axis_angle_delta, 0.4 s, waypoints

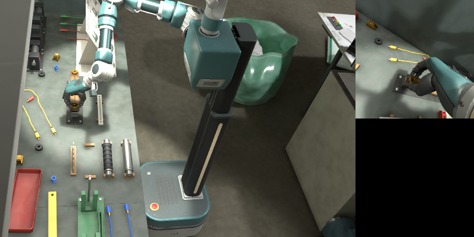R 545 -4 94, 0 -1 -100, 98 -21 0, 18, tips 15 30 124, 24 63 125, 6 63 125, -10 43 56, -22 42 51. Base. Camera 574 1259 1389, -25 -65 -72, -97 18 18

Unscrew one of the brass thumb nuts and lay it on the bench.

position: 0.0 -0.2 -0.1; rotation: 0.01 0.01 1.00 50.6; gripper: 0.3; thumb: -0.1 1.8 -0.6; index: -0.1 -0.8 -0.3; middle: 0.0 -0.7 -0.3; ring: 0.0 0.0 0.0; little: 0.1 -0.1 0.0
base: 0.0 0.0 0.0
